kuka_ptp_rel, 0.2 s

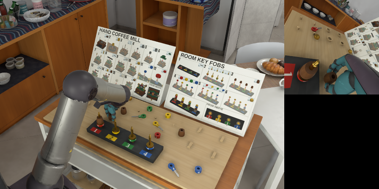R joints 4 32 21 101 37 35 -87, 513 207 866, 0 0 -100, 31 95 0, 23, tips 14 27 124, 24 65 126, 7 65 124, -9 41 61, -21 39 55. Torso joints 585. Base. Camera -104 -610 1783, 56 55 -61, 69 -72 -1

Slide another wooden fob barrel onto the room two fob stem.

PTP_REL {A1 -0.30, A2 -7.49, A3 -2.09, A4 2.56, A5 0.03, A6 0.58, A7 8.07}
GRIP(8.0)
SET_thumb({thumb_x 0.2, thumb_y 1.5, thumb_z 0.2})
SET_ring({ring_x -0.9, ring_y 0.0, ring_z -2.6})
